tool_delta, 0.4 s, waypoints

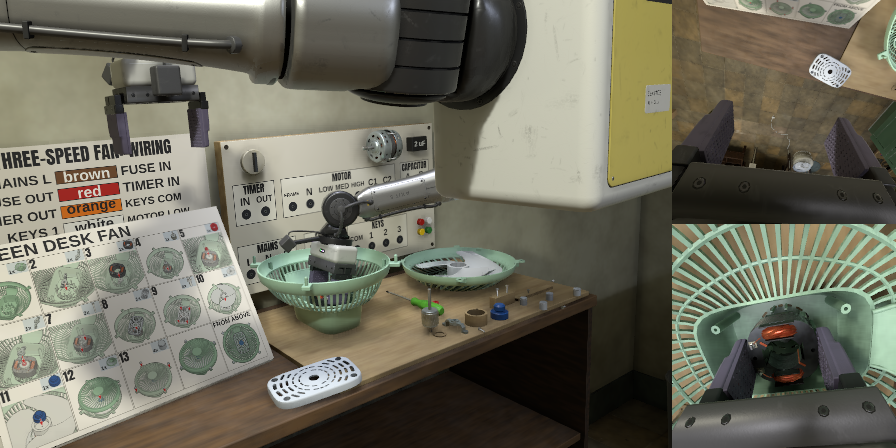R -40 363 1076, -20 97 -14, -57 0 82, 62. L -231 29 748, 0 100 0, 78 0 62, 94. Base. Camera 431, -1 20 98, 100 6 0

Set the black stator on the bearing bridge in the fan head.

R498500506500500500492 L500500500
